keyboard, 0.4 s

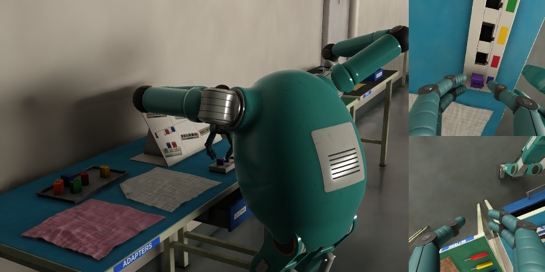R 500 501 2093, 0 100 -1, -80 0 -60, 40, tips 0 -29 145, 12 28 146, -12 28 146. L 51 622 1888, -3 100 -4, 92 1 -39, 37, tips 0 27 145, 12 -26 147, -12 -26 147. Base. Camera 1481, 0 28 96, 100 2 0

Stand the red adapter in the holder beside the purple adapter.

R> x1 L> a54 r38 s14 i1 q2 j1 x8 thumb 0 -2 0 index 0 2 0 middle 0 3 0
